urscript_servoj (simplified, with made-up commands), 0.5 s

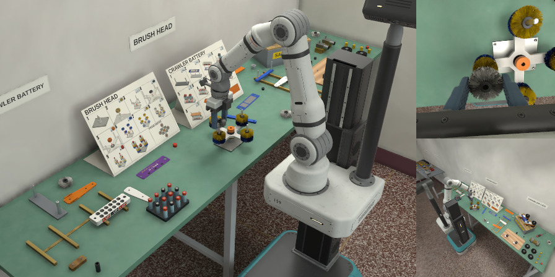R joints 92 13 124 0 42 -3, 43 -406 141, 0 0 -100, -100 0 0, 50. Torso joints 416. Base. Camera 1353 612 1239, -63 -52 -58, -63 77 0
servoj([1.6132, 0.2305, 2.1711, -0.0001, 0.7353, -0.0470])
rq_move(138)
set_torso([0.416])
set_base([0.000, 0.000, 0.0000])

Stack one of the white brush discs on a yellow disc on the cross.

servoj([1.6131, 0.2497, 2.1789, 0.0026, 0.7091, -0.0482])
rq_move(145)
set_base([0.000, 0.000, 0.0002])
